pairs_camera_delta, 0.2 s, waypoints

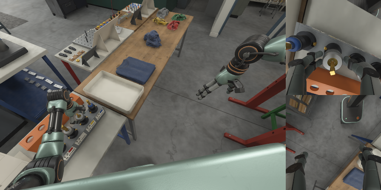R 337 -8 560, 0 57 82, -99 13 -9, 126, tips 0 -75 146, 12 74 147, -12 74 147. L -405 142 767, 0 57 82, -11 81 -57, 52, tips 0 35 145, 12 -34 147, -12 -34 146. Base. Camera 875, 0 -57 -82

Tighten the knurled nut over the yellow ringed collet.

R: index index_x=+0 index_y=+0 index_z=+0 middle middle_x=+0 middle_y=+0 middle_z=+0 | L: position x=+1 y=+0 z=+0 rotation rx=-0.1 ry=-16.3 rz=-23.4 grip=+1 thumb thumb_x=+0 thumb_y=+0 thumb_z=+0 index index_x=+0 index_y=+0 index_z=+0 middle middle_x=+0 middle_y=+0 middle_z=+0 | base forward=+0 left=+0 turn_left=+0.0
